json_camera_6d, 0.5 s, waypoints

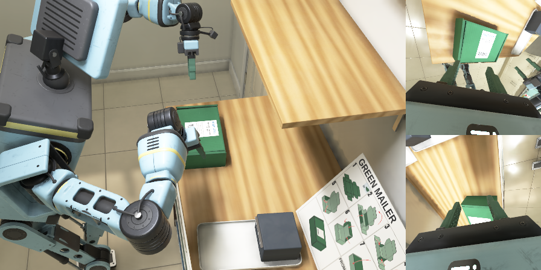R -33 69 1320, 34 50 80, -93 31 20, 60. L -38 -213 1527, 4 95 30, 9 30 -95, 60. Base. Camera 1188, 1 -68 -73
{"right": {"position": [-0.033, 0.069, 1.320], "rotation": [0.146, 0.810, -0.569, -0.929, 0.310, 0.202], "gripper": 0.060}, "left": {"position": [-0.038, -0.213, 1.527], "rotation": [0.995, -0.066, 0.076, 0.093, 0.299, -0.950], "gripper": 0.060}, "base": [0.000, 0.000, 0.000]}

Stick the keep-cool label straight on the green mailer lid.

{"done": true}
